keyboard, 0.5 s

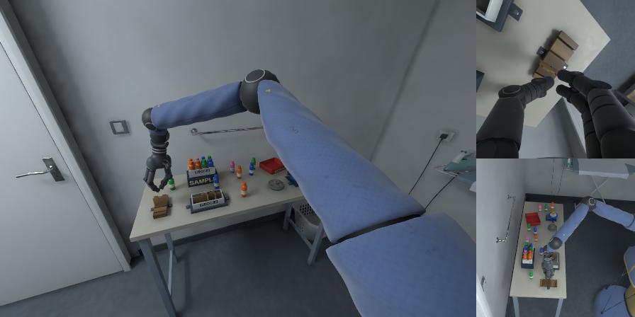R -395 477 652, -19 98 -10, -62 -20 -76, 3, tips 0 -14 177, 15 12 178, -15 12 178. Base. Head -19 26. Camera 598, 0 44 90, 100 0 0

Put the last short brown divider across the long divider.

> a31 f17 s6 q10
